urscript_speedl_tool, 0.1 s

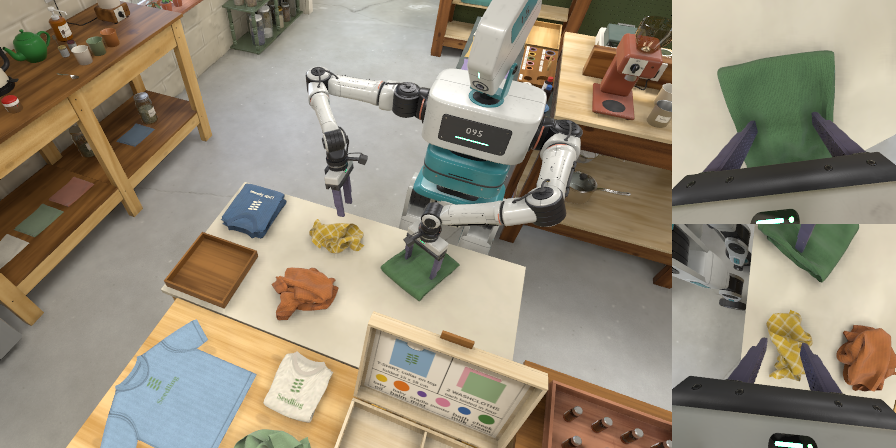R 31 1070 980, 14 98 -15, -38 -9 -92, 60. L 289 1195 823, 0 100 0, -67 0 74, 100. Base. Camera 2018, 0 76 64, 100 0 0

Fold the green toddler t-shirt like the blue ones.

speedl(in_tool([0.000, 0.000, 0.000, 0.00, 0.00, 0.00]), a=5) # right
rq_move(135) # right
speedl(in_tool([-0.009, 0.076, -0.004, 0.01, 0.00, -0.61]), a=5) # left
rq_move(56) # left
set_base([0.000, 0.000, 0.00])
